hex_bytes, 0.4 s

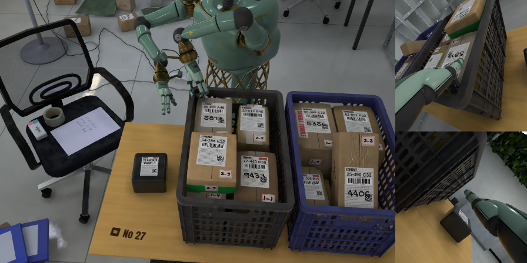R -123 1044 1090, 2 88 -47, 9 -47 -88, 24, tips 47 88 62, 22 119 84, 4 128 86. L -16 903 1036, -11 99 -3, -70 -5 72, 0, tips 54 -80 67, 19 -67 88, 4 -70 93. Camera 1160, 0 73 68, 100 0 0

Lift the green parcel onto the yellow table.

8C18FC63374A9107D3B2F8008008008008008008008008007B68E081E7987F180FFFF800800800800800800800800800
